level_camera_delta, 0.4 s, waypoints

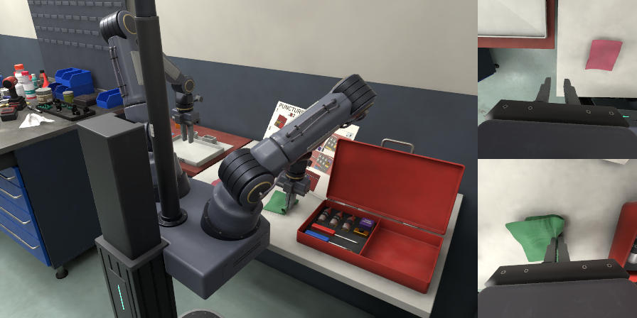R 169 723 1069, -9 99 6, 82 10 -56, 3. L -217 558 1309, 0 100 0, 77 0 -64, 26. Base. Camera 741, -1 45 89, 100 2 0

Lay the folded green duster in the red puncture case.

R498392501495500492497 L500500500 B500500500
